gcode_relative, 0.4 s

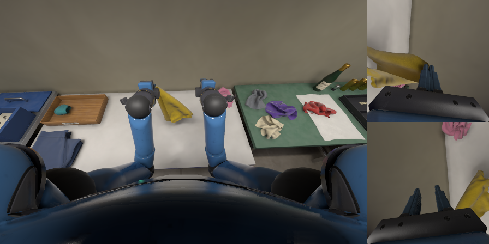R 535 -92 447, 88 2 -47, -47 -1 -88, 36. L 527 146 445, 88 3 -47, 47 2 88, 2. Base. Head 0 60. Camera 97 0 861, 50 0 -87, 0 -100 0

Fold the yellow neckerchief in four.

T1 G91 G1 X6.5 Y-32.6 Z-6.2 A0.0 B0.0 C0.0 S50.2
T2 G91 G1 X2.2 Y-0.5 Z1.5 A-0.1 B-0.5 C-0.5 S0.3
